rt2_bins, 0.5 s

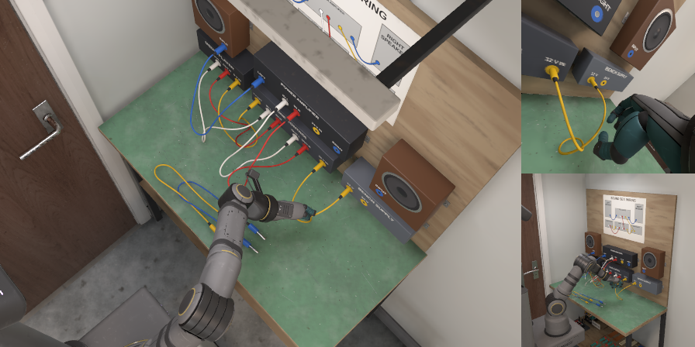R 571 51 115, 31 -5 -95, 57 -79 22, 9, tips 14 24 90, 14 55 92, 5 37 62. Base. Camera 158 -264 1593, 26 29 -92, 74 -67 0

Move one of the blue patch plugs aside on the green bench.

0 102 142 120 90 164 173 225 128 128 128 128 128 128 128 128 128 128 128 128
